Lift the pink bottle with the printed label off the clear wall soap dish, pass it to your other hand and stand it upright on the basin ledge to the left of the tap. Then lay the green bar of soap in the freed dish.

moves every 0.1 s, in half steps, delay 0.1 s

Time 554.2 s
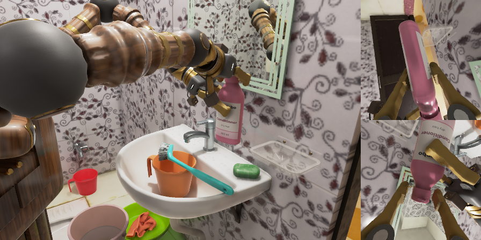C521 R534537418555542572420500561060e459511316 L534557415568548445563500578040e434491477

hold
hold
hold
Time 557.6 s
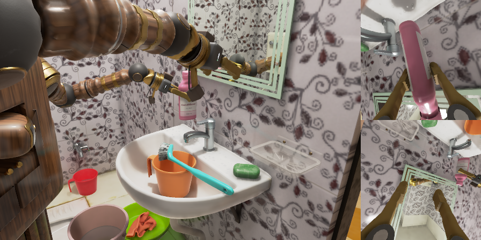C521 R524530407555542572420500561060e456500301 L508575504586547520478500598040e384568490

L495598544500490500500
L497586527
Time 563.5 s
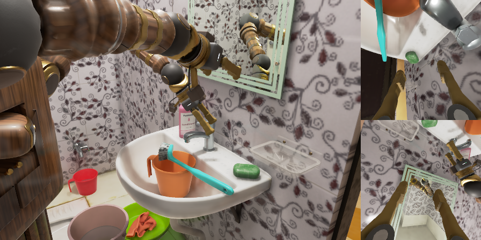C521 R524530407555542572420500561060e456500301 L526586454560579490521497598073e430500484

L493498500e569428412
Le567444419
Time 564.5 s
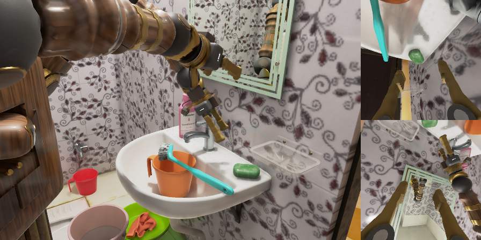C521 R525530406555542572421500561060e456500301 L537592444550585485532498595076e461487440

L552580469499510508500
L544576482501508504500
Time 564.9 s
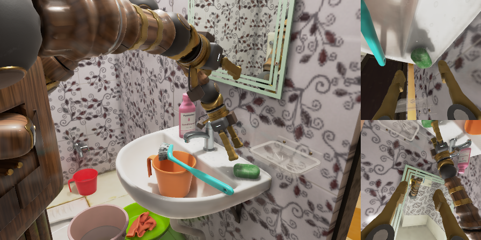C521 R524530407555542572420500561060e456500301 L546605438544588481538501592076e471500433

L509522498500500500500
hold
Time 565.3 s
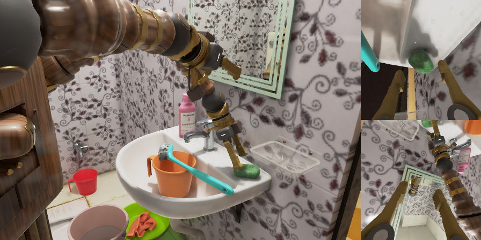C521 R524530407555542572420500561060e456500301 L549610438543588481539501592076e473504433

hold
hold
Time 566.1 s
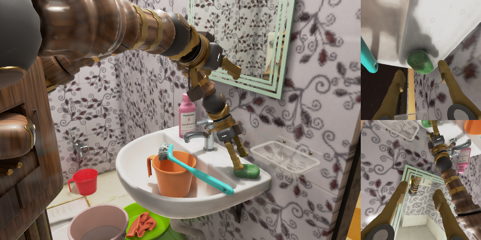C521 R524530407555542572420500561060e456500301 L550611438543588482539500592076e474506433

L512534496
L511532494
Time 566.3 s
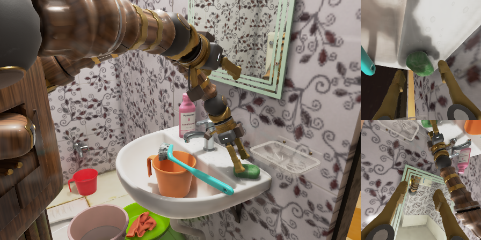C521 R524530407555542572420500561060e456500301 L551613437543588482539500592076e474507432

L508528494
L505520496
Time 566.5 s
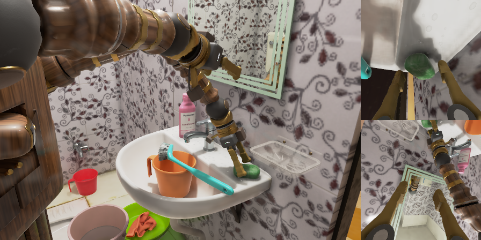C521 R524530407555542572420500561060e456500301 L552617437543588482539500592076e476512432

L502512499
L498506501
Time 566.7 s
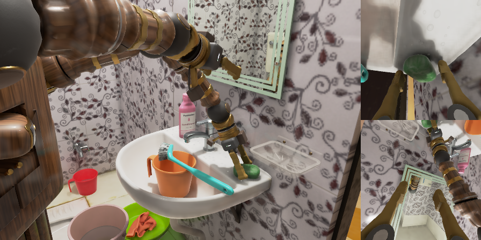C521 R524530407555542572420500561060e456500301 L553618436543588482539500592076e476513431

hold
hold
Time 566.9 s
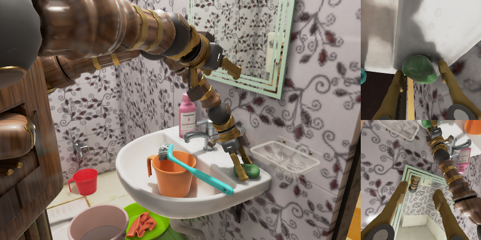C521 R524530407555542572420500561060e456500301 L554619436543588482539500592076e477514431

L495498504500500500469
hold
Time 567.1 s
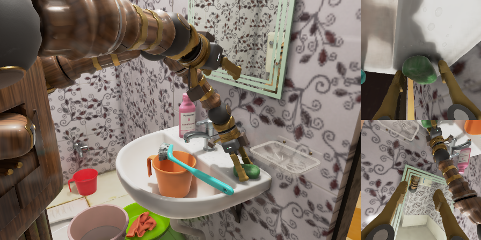C521 R524530407555542572420500561060e456500301 L554619436543588482539500592076e477514431

hold
hold
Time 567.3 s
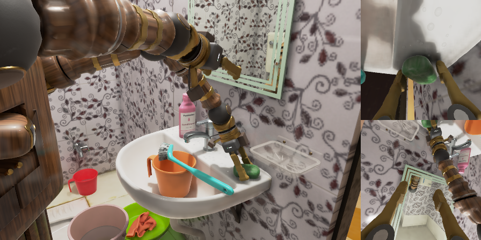C521 R524530407555542572420500561060e456500301 L554619436543588482539500592058e477514431

hold
L494498502
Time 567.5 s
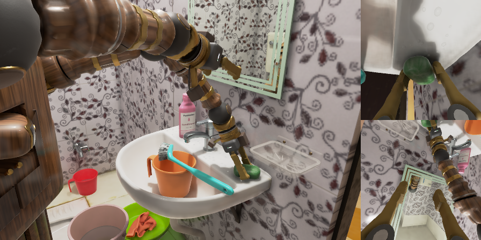C521 R524530407555542572420500561060e456500301 L554619436543589482539500592052e477514431

hold
hold
L492492503499498498490e511528477
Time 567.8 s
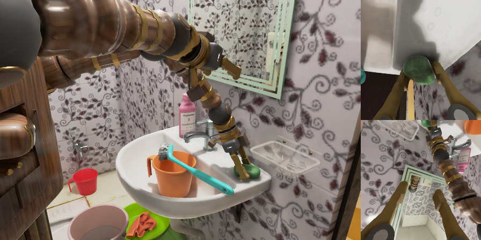C521 R524530407555542572420500561060e456500301 L554619436543589482539500592052e477514431

L490484503e509520478
L486470505500500497500
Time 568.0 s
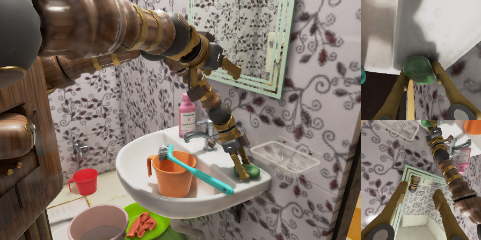C521 R524530407555542572420500561060e456500301 L553619436543588481539501592052e477514431

L482454506500504497500
L473436510500508500500
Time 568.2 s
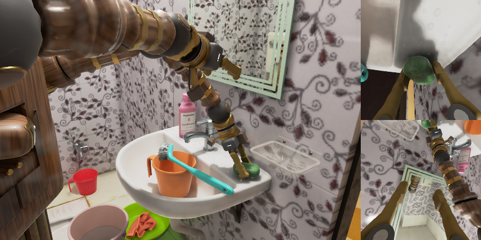C521 R524530407555542572420500561060e456500301 L553616436543588481540500592052e476511431

L463418514500514500500
L457402519500522500500
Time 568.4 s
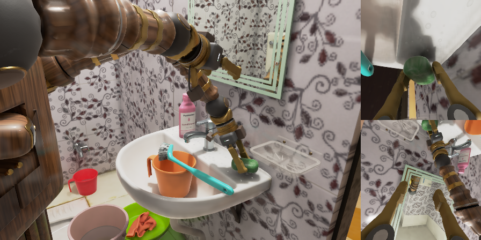C521 R524530407555542572420500561060e456500301 L551610437543588480542500591052e474505432

L455390520500528500500
L464382512500532500500e479452488
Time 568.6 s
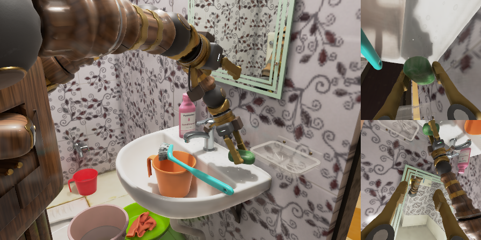C521 R524530407555542572420500561060e456500301 L548604438542588478547500588052e472502433

L477378499500534500500e485462476
L497386480500534500500
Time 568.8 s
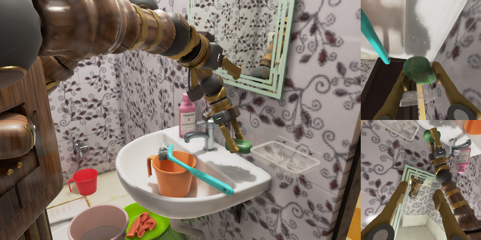C521 R524530407555542572420500561060e456500301 L545593439539588473557500582052e467493433

L518400460500534500500
L539426439500534500500
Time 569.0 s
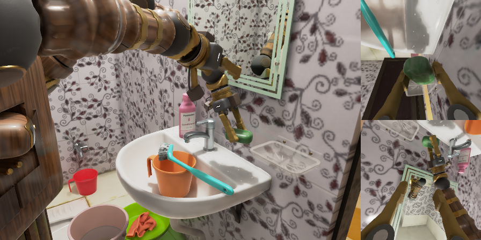C521 R524530407555542572420500561060e456500301 L546586437537588470562500578052e466491432

L553450421500532500500
L564474408500532500500
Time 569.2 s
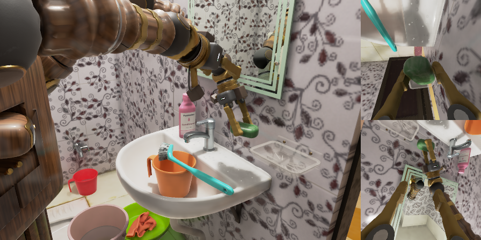C521 R524530407555542572420500561060e456500301 L549580433534588467569500572052e466490430

L569488402500530500500
L568500400499528498500
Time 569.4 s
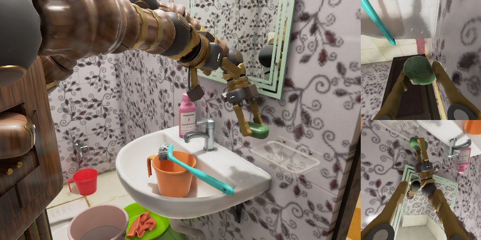C521 R524530407555542572420500561060e456500301 L556578423529588464577501564052e470496425

L563506407499526498500
L548514420499520498500
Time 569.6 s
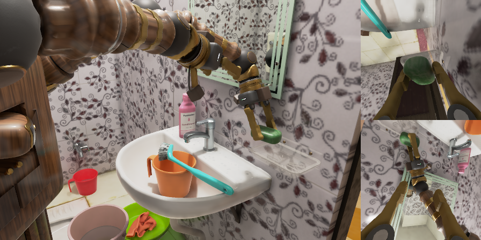C521 R524530407555542572420500561060e456500301 L561578417527588462581501559052e472499423

L532518439499514498500
L515520459
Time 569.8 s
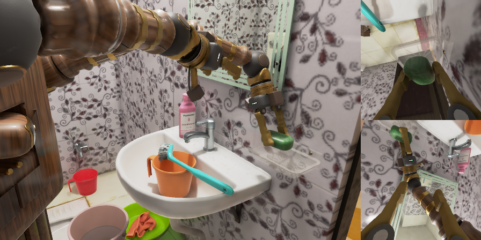C521 R524530407555542572420500561060e456500301 L567580410524589460584501554052e477511421

L501516474
L492508486
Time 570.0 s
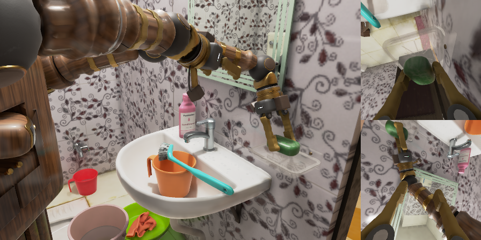C521 R524530407555542572420500561060e456500301 L569582407524588460585501553052e478515420

hold
hold
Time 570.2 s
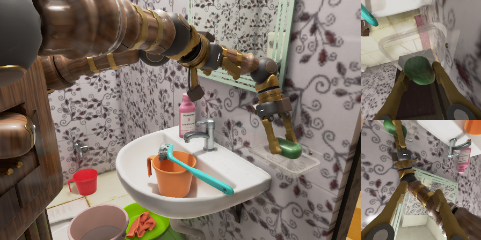C521 R524530407555542572420500561060e456500301 L569583406524588460585501552052e478516420

L484498499500500500500
hold
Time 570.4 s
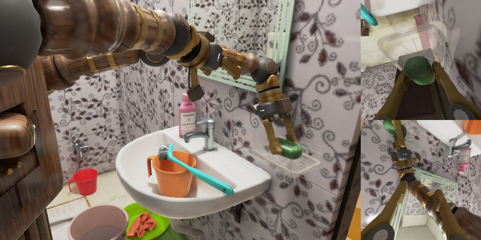C521 R524530407555542572420500561060e456500301 L569583406524588460585501552052e478516420

L483498500
hold
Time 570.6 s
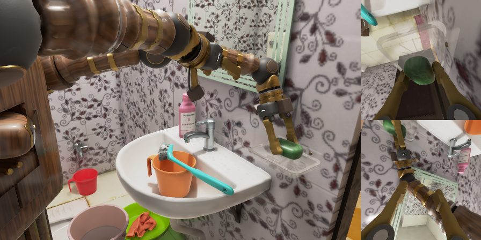C521 R524530407555542572420500561060e456500301 L569583406524588460585501552052e479517420

hold
hold
hold
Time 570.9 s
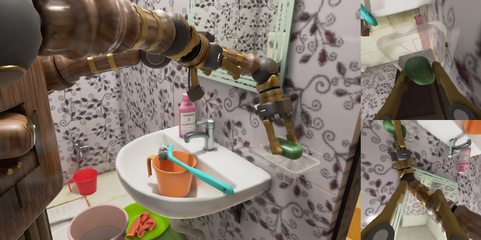C521 R524530407555542572420500561060e456500301 L569583406524588460585501552052e479517420

L481500501
L481504501e508554514
L481512501
L481520501
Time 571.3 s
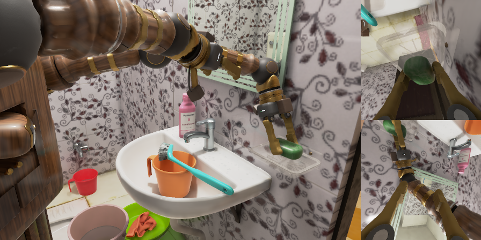C521 R524530407555542572420500561060e456500301 L569583406524588460585501552052e479517421

L481524501
L483528500
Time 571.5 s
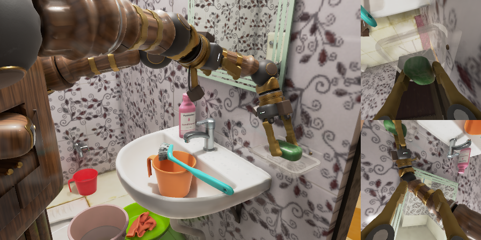C521 R524530407555542572420500561060e456500301 L569585407524588460585501552052e479518422

L483524500
L482520499
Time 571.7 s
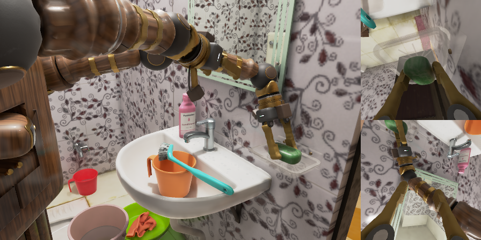C521 R524530407555542572420500561060e456500301 L569587407524588460585501552052e479519422

L480514500
hold
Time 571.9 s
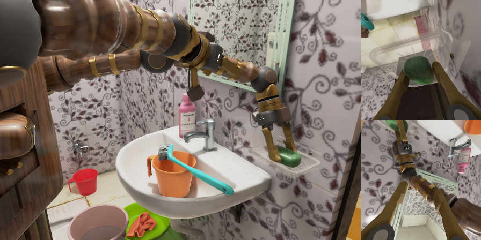C521 R524530407555542572420500561060e456500301 L569590407524588460585501552052e479521422

L482502499
hold
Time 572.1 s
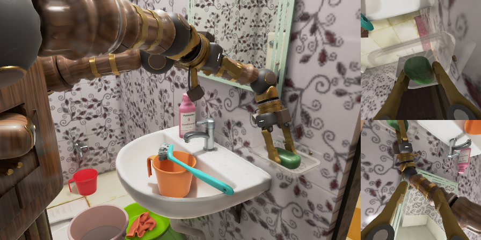C521 R524530407555542572420500561060e456500301 L569590407524588460585501552052e479521422

hold
hold
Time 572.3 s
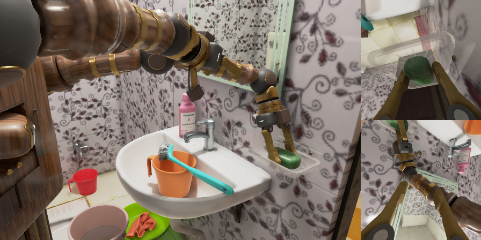C521 R524530407555542572420500561060e456500301 L569590407524588460585501552052e480522422

L480500500499498498510
hold
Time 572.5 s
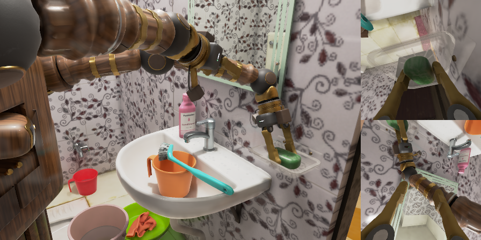C521 R524530407555542572420500561060e456500301 L569590407524588460585501552054e480521422

hold
hold
